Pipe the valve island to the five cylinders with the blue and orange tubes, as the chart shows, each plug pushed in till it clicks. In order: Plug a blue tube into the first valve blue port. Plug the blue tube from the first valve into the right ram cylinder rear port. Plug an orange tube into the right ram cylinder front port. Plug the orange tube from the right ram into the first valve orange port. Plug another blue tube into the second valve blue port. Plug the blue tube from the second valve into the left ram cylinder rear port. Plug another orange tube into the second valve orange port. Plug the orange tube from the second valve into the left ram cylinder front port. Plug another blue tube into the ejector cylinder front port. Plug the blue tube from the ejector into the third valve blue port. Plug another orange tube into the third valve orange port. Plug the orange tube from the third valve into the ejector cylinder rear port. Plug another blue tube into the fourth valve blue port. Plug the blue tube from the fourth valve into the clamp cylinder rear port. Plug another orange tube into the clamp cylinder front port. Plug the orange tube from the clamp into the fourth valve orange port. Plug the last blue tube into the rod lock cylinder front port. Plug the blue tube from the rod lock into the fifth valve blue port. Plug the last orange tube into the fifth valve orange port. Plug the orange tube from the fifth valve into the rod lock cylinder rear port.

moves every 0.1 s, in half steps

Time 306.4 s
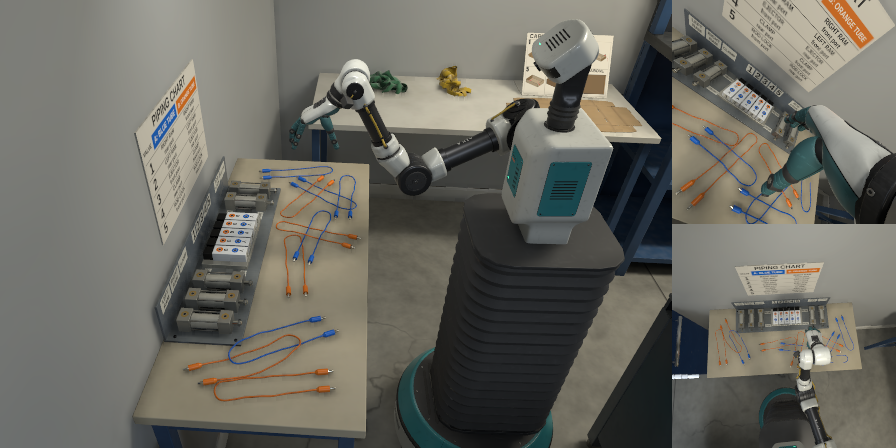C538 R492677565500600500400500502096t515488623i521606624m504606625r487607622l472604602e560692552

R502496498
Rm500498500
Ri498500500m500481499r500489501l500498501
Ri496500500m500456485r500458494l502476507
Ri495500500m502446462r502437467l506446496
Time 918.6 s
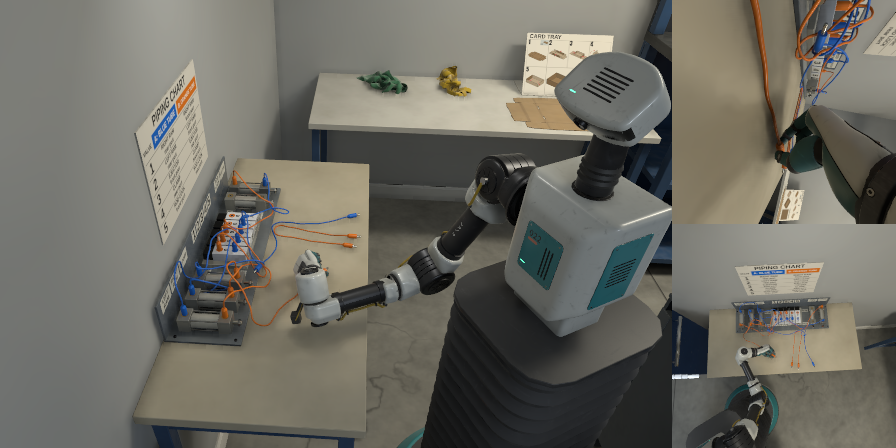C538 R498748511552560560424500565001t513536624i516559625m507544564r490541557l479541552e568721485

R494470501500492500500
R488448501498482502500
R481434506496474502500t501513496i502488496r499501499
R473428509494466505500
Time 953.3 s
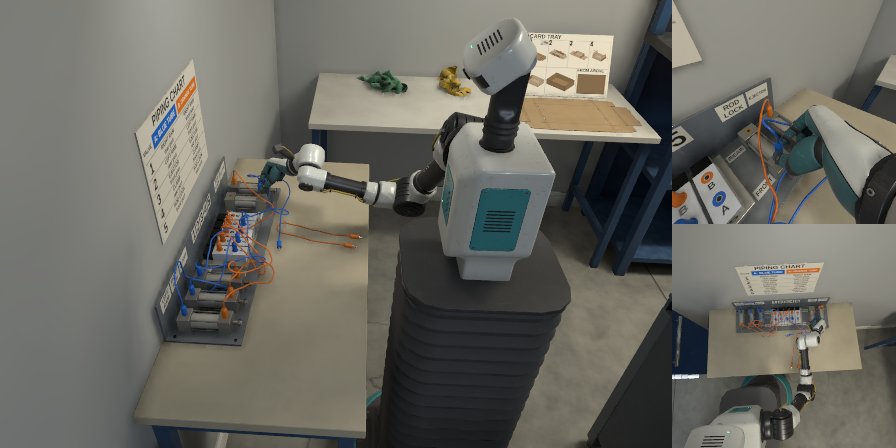C538 R448729589441579483464494593003t516534624i516557626m507545562r490543556l478541551e562714556

R502496498
hold
hold
hold
hold
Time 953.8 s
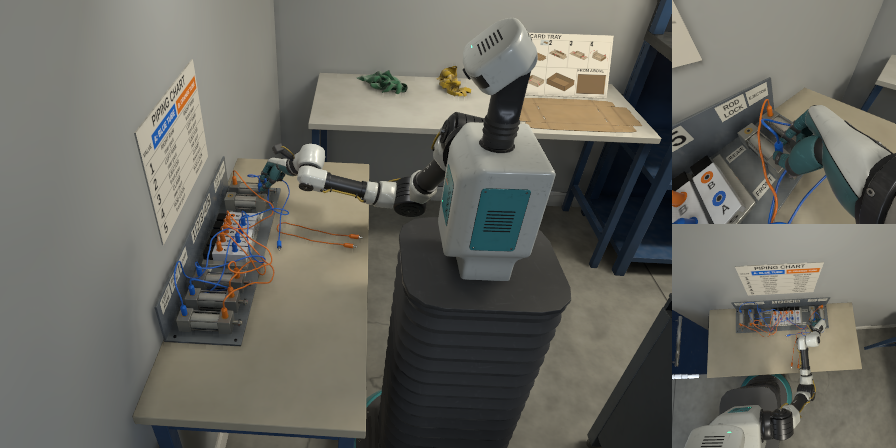C538 R448729589441579483464494593003t516534624i516557626m507545562r490543556l478541551e562714556

R502502498502500500500
R502506496504500502500
R502508496
R502506498
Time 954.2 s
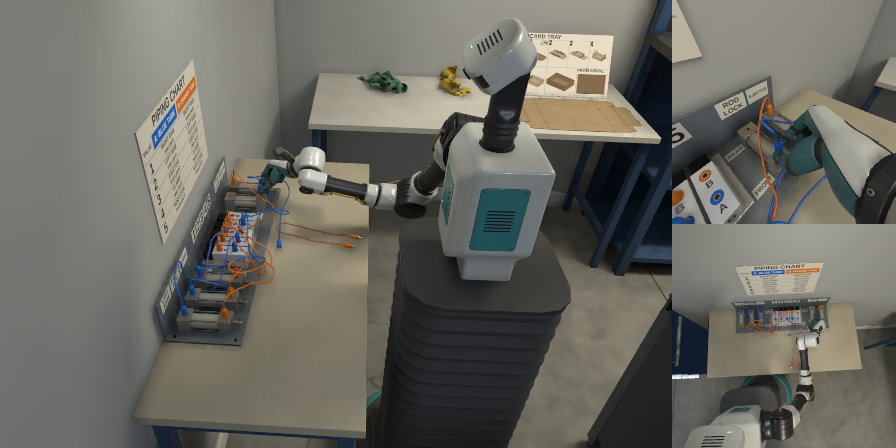C538 R448730589441579484464492593003t516534624i516557626m507545562r490543556l478541551e562715555

R500506498
R502508498
R502508498i502488496
R502508498
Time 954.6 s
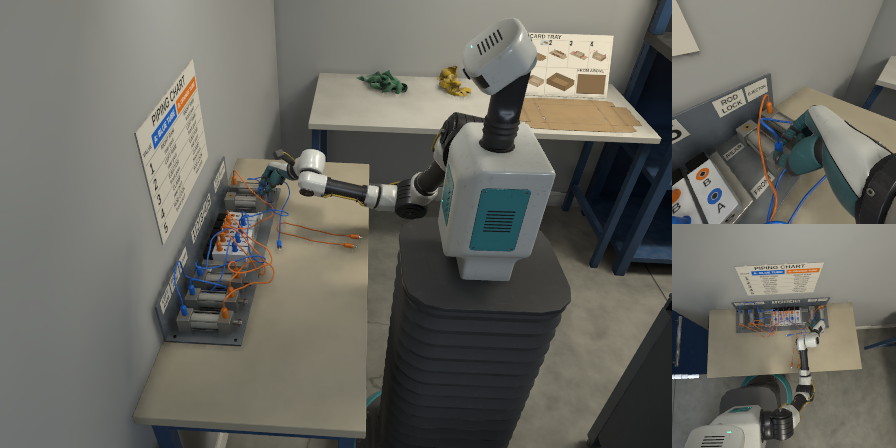C538 R448732589441579484464492593003t516534624i516557626m507545562r490543556l478541551e562715554

R502508498
R502496498t500512496i502486495
Rt501515495i503483493m500500501
Rt501515495
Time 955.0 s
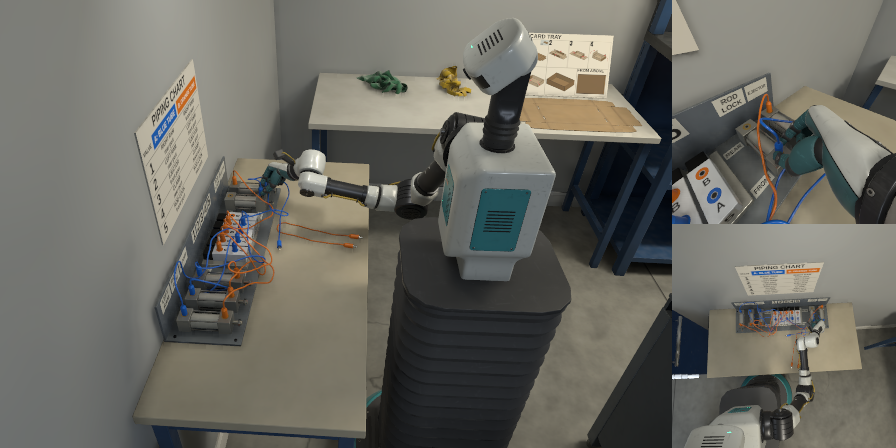C538 R448732589441579484464492593003t516534624i517557626m507545563r490543556l478541551e563715554

hold
R500496498
hold
Rt501514496i501484494
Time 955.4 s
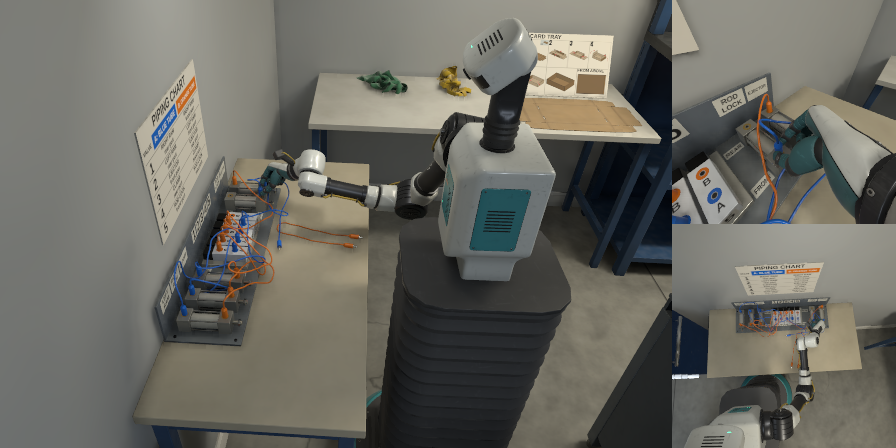C538 R448732589441579484464492593003t516534624i517557625m507545563r490543556l478541551e562715554

Rt500510497i500488496
hold
R500500498i502488496
Rt501511497
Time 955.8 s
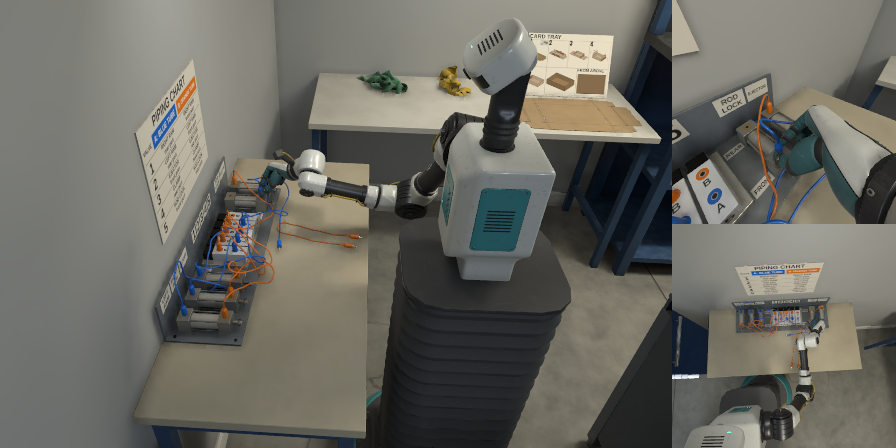C538 R448732589440579484464492593003t515533624i516556626m507545563r490543556l478541551e562715554

R500502498
Rt501514496i502486495
R500504498t501516495i503483494
Rt501519494i503481492
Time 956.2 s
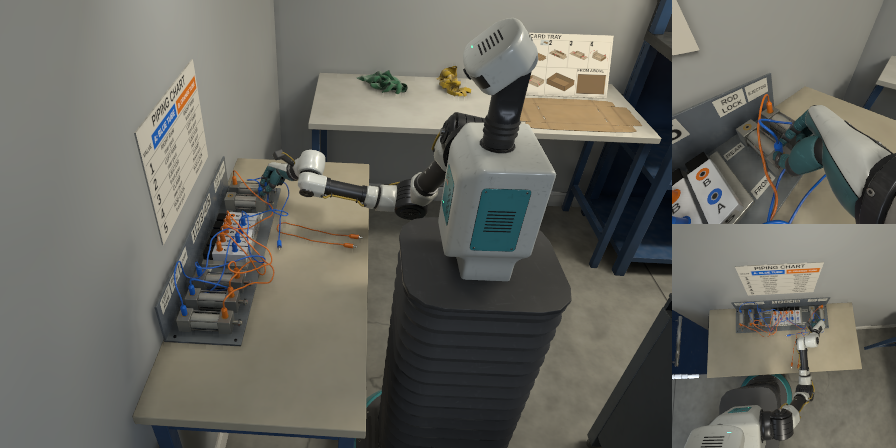C538 R448732589440579484464492593003t515533624i516556626m507545563r490543556l478541551e562715554

R502506498t502521493i504479491
R502508498t502524491i505476489
R502512498i505476489
R500496498t502525491
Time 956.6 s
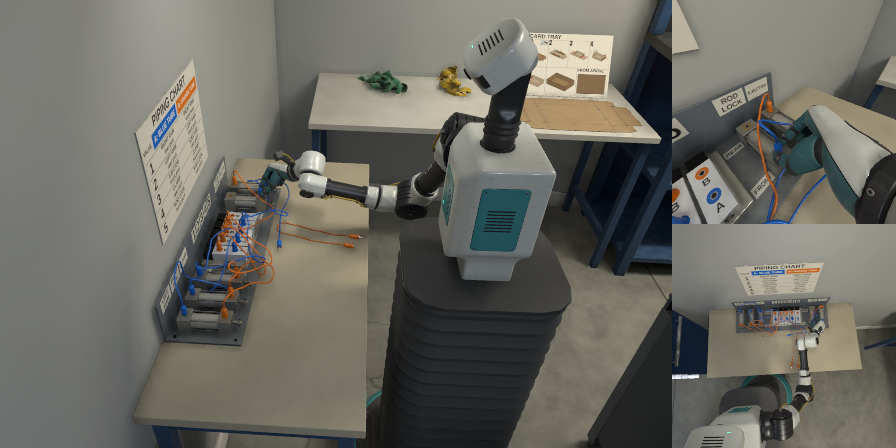C538 R448733589440579484464492593002t516533624i516556626m507545563r490543556l478541551e562715554

hold
hold
R500494498
Rt503525490i505475488
hold
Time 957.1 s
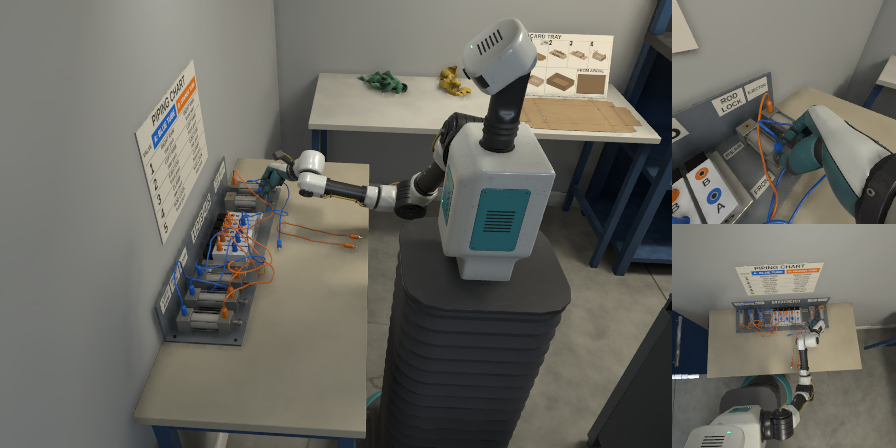C538 R448733589441579484464492593002t515533624i516556626m507545563r490543556l478541551e562715554

R502498498t505536483i508465480
R502504498500500502500t506542477i509459474
R504510496t506542476i509459473
R504516496t505539479i508461476
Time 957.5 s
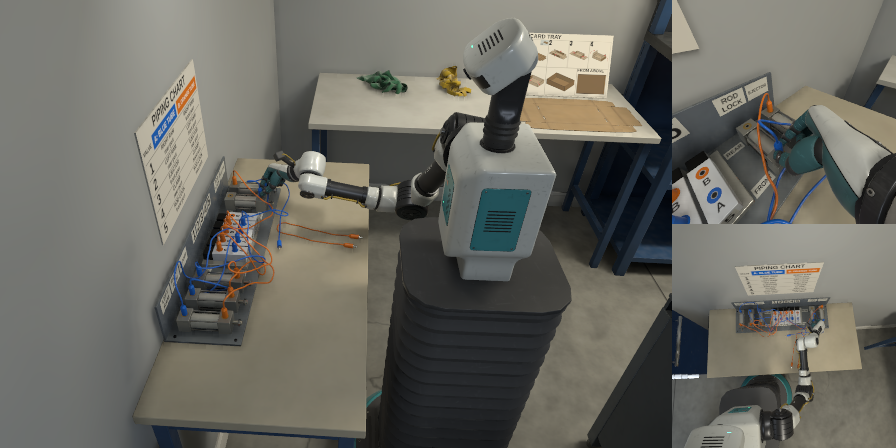C538 R448733589440578484464491593001t515535624i516556626m507545563r490543556l478541551e563716554

R504522496t506541477i510458472
R502528496t506541477
R501528494i509457472
hold
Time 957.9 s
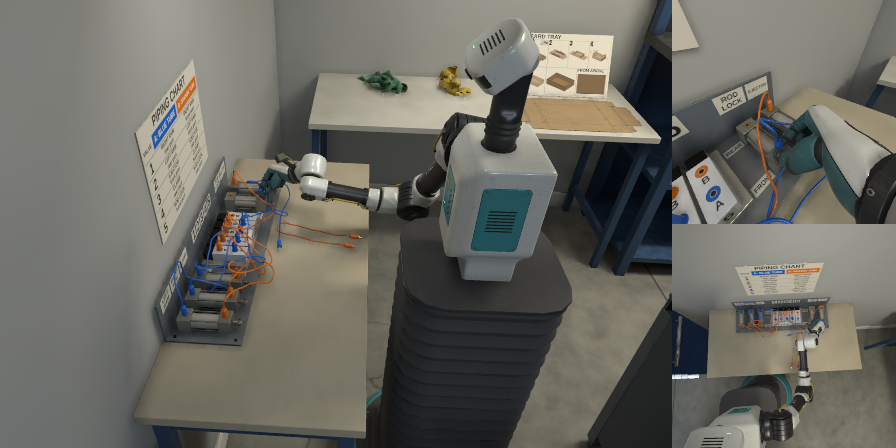C538 R448734588439578485464490593000t517537623i516558626m507545563r490543556l478541551e563716553

hold
hold
R502526496
R501530494
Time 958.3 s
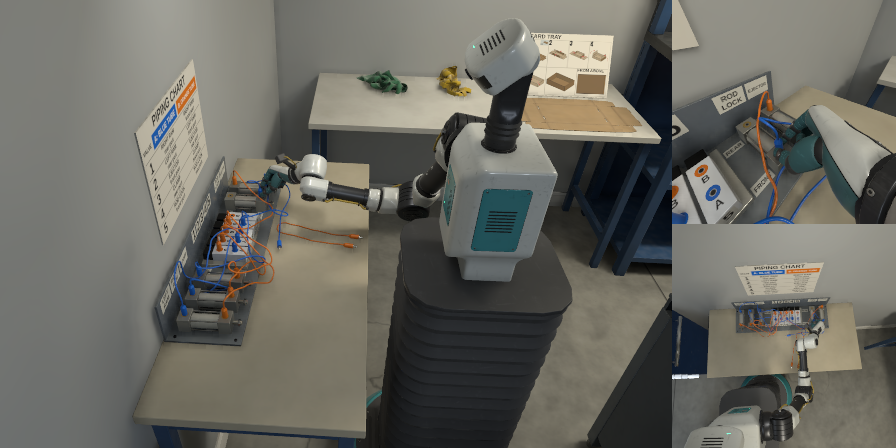C538 R449735588439577485464490593000t518538623i516559626m507545563r490543556l478541551e563716553

hold
hold
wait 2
R500508498500500498500
R500496500500500500500t503536480i509455474
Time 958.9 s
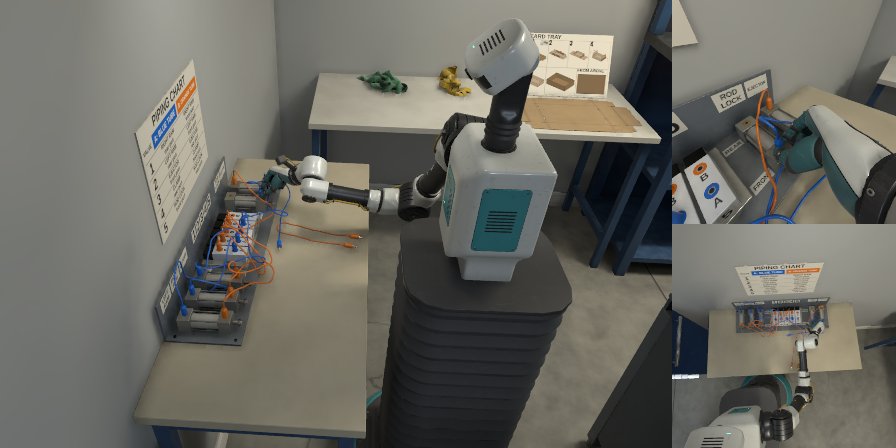C538 R449735588439577485464490593000t518539623i516560627m507545563r490543556l478541551e564716553

R500494500t501527487i507463481m500500502r500499502l500499501
R500494500t499507497i502486494m500500504r500499504l501498505
Rt499493501i500503499m500499506r500497507l501497506
Rt498491501i499506499m499499509r500498507l501499506
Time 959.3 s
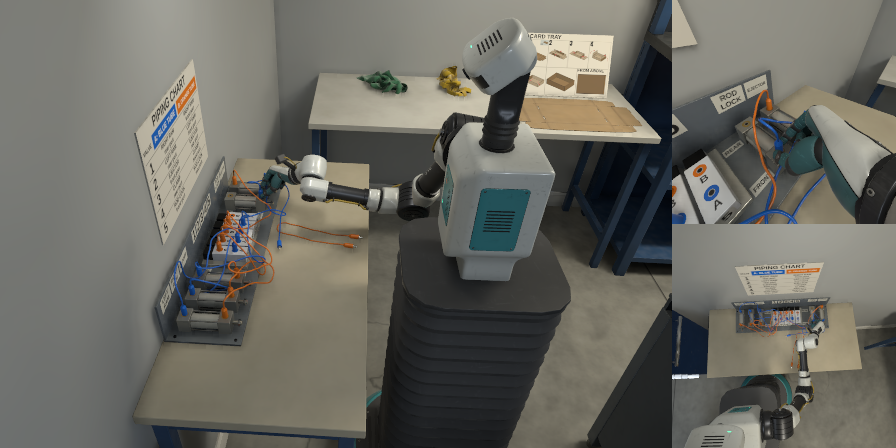C538 R448735589439578485464490593004t516534624i516560625m507544568r490540562l479539556e564716553

Rt498492501i499507500m499499508l500500504
Rm499499506
Rt500499500i500501500m500500504r500500502
Rt500501500l500500501
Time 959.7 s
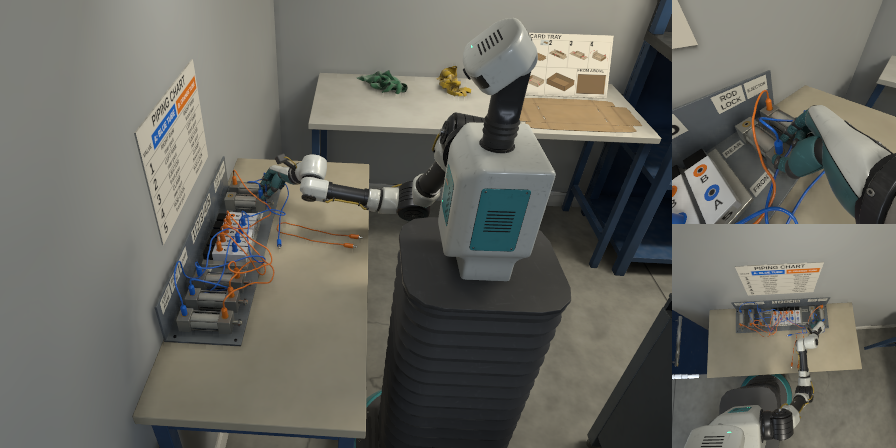C538 R449735589439578485464490593012t515528624i515565625m506543576r490540566l479539559e564716553

hold
hold
R508482499t500498500i500502500
R516462500m500500499
R528428495i500501500
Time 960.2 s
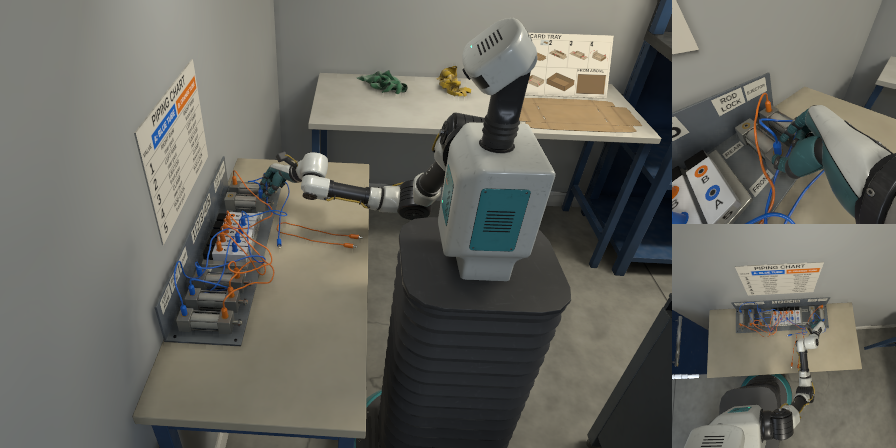C538 R450732589439578485465490593013t515527625i515566625m506544577r490540566l478539560e565716555

R534402484502496498500m500500498
R521396455505480489500
R500408432510462477500
R481436420516444466500m500500499
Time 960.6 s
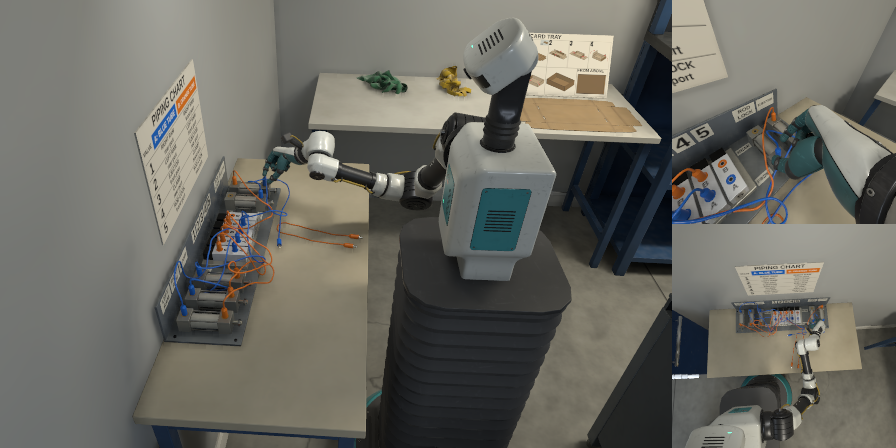C538 R454714582446582480453490588014t515527624i515566625m506544575r490540566l478539560e565712561

R475460422522436461500
R474476426524438463500
R478484432523448471500
R484490443516466484500
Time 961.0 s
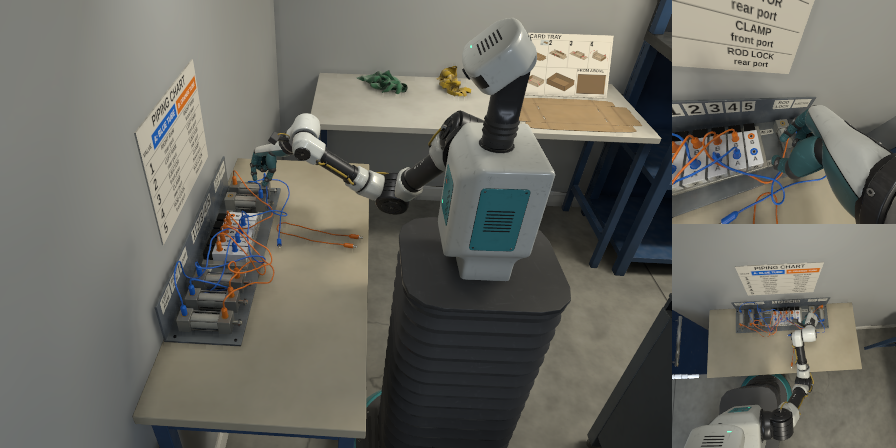C538 R450709567476595478421494560014t515527624i515566625m506544574r490540566l478539560e547710552

R492492461507484493500
R498494478502494498500
hold
hold
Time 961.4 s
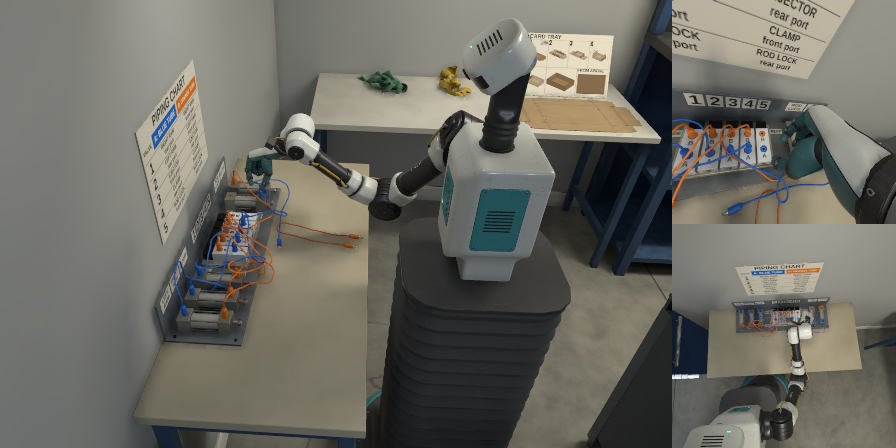C538 R449709562481596480416495554014t515527624i515566625m506544574r490540566l478539560e543710547

R500496498
hold
B498498501
B494493504
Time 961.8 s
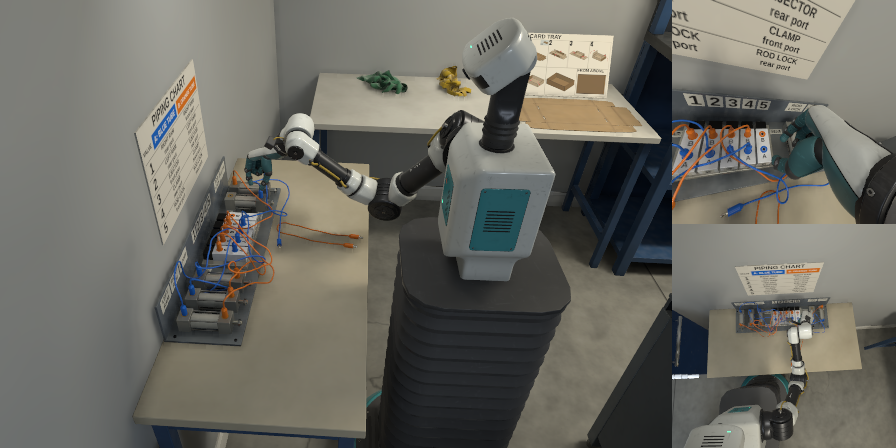C538 R449709562481596480416495554014t515527624i515566625m506544574r490540566l478539560e543710547

B488486509
B481480513
B477475515
B474471517
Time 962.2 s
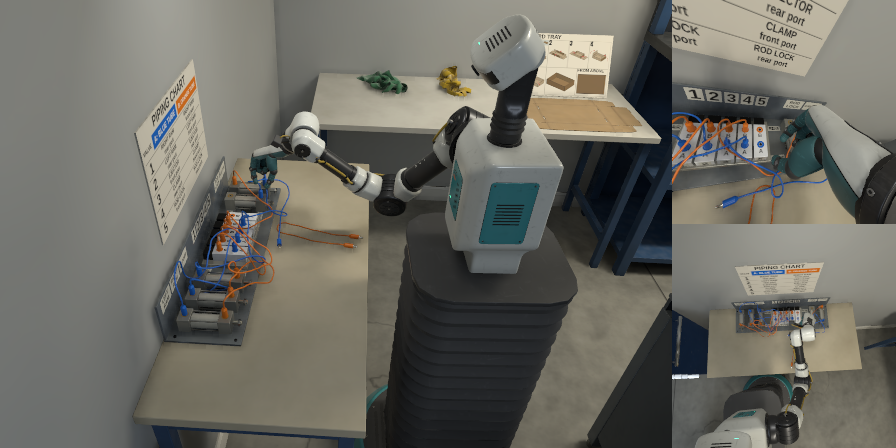C538 R453709565482596479414495551014t515527624i515566625m506544574r490540566l478539560e549710554

B473470519
B474471518
B477474516
B482479513
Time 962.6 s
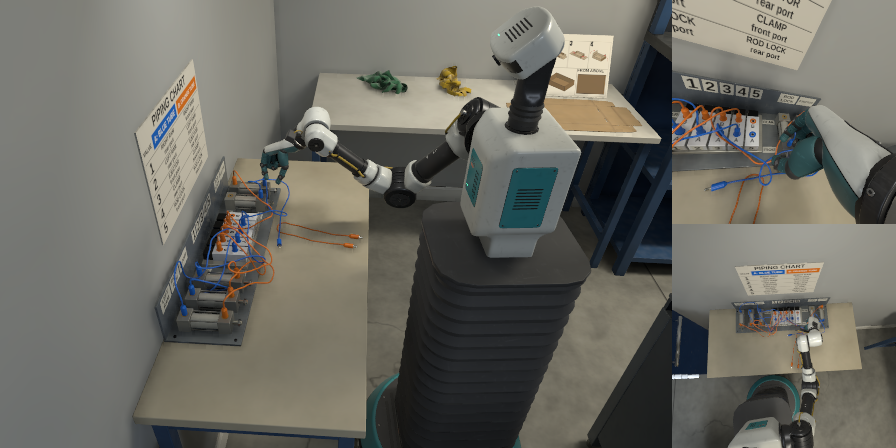C538 R460708570483596478412495547014t515527624i515566625m506544574r490540566l478539560e555710563

B487486509
B494493504
hold
hold
